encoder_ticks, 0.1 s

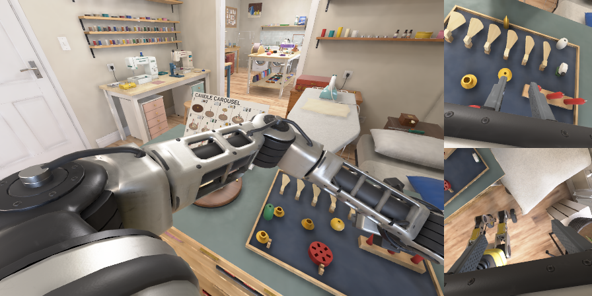R joints 161 65 -120 108 128 -115 44, 300 -320 455, 0 0 -100, 0 -100 0, 110. L joints 84 6 -106 79 46 -84 -71, 561 32 122, 60 29 -75, 44 -90 0, 38. Torso joints 416. Base. Head 50 34. Camera 97 68 538, 53 63 -56, 77 -64 0
3881,2789,680,3277,3505,736,2547,110,3005,2111,846,2949,2572,1087,1242,38,416,0,0,2048,2616,2434

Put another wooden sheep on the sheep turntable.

3881,2790,680,3277,3504,736,2547,110,3005,2112,846,2950,2571,1088,1243,38,416,0,0,2046,2615,2434
